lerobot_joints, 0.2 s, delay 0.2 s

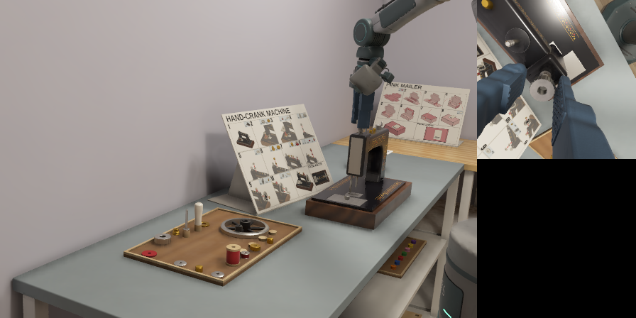R joints 58 24 93 0 63 -72, 323 -471 265, 0 0 -100, -24 97 0, 35. Torso joints 167. Base. Camera 498 1157 521, 10 -97 -23, -99 -11 5
{"j1.pos": 58.2, "j2.pos": 23.9, "j3.pos": 92.9, "j4.pos": 0.1, "j5.pos": 63.2, "j6.pos": -72.0, "grip.pos": 39, "t1.pos": 167.2, "forward.pos": 0.0, "left.pos": 0.0, "turn_left.pos": 0.0}

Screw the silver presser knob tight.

{"j1.pos": 59.7, "j2.pos": 24.3, "j3.pos": 92.4, "j4.pos": 0.0, "j5.pos": 63.4, "j6.pos": -129.3, "grip.pos": 39, "t1.pos": 167.2, "forward.pos": 0.0, "left.pos": 0.0, "turn_left.pos": 0.0}
